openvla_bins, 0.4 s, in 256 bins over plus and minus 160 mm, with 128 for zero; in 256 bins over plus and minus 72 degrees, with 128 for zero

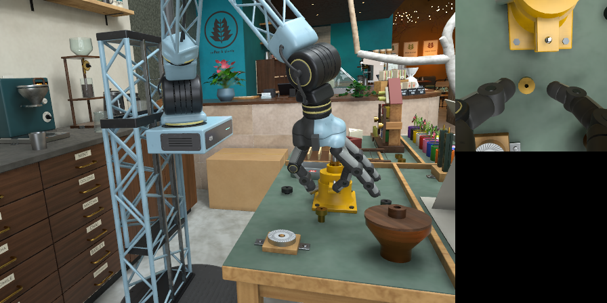R 225 75 796, 20 88 43, 92 -1 -39, 37, tips 0 -31 175, 30 112 167, 0 29 178, -30 110 168. Camera 349, -6 -98 -21

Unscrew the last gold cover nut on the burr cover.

145 58 142 116 152 141 65 128 128 129 128 133 125 128 128 128 128 134 123
